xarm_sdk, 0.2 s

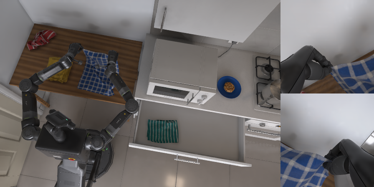R 756 -178 1009, 55 12 -82, 83 0 56, 0, tips 14 43 124, 21 51 126, 3 47 125, -13 47 122, -28 49 109. L 763 64 1023, 55 -15 -82, -83 4 -56, 0, tips 16 -47 124, 22 -53 126, 7 -48 125, -12 -47 121, -28 -49 109. Base. Camera -52 -452 2441, 34 0 -94, 14 -99 5
right.set_servo_cartesian([755.8, -177.7, 1009.1, 146.0, -5.9, 93.7])
right.set_gripper_position(0)
right.move_thumb(13.7, 42.6, 123.9)
right.move_index(21.1, 51.0, 125.9)
right.move_middle(3.1, 47.1, 125.5)
right.move_ring(-12.7, 46.8, 121.7)
right.move_little(-27.7, 48.9, 109.2)
left.set_servo_cartesian([762.8, 63.9, 1023.0, -146.0, -5.8, -96.5])
left.set_gripper_position(0)
left.move_thumb(16.4, -46.6, 123.6)
left.move_index(22.3, -53.0, 126.5)
left.move_middle(7.4, -48.3, 124.9)
left.move_ring(-12.5, -47.0, 121.4)
left.move_little(-27.9, -49.3, 109.1)
base.move(0.0, 0.0, 0.0)

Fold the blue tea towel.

right.set_servo_cartesian([771.5, -177.5, 994.2, 146.2, -6.3, 93.7])
right.move_thumb(20.2, 78.7, 103.1)
right.move_index(18.7, 27.9, 113.9)
right.move_middle(5.2, 36.1, 118.8)
right.move_ring(-12.7, 46.7, 121.7)
right.move_little(-27.8, 48.8, 109.2)
left.set_servo_cartesian([777.7, 63.3, 1007.2, -146.1, -5.8, -96.4])
left.move_thumb(20.0, -80.3, 103.5)
left.move_index(18.5, -27.0, 114.2)
left.move_middle(5.1, -39.2, 119.0)
left.move_ring(-12.5, -47.1, 121.4)
left.move_little(-27.9, -50.1, 109.0)
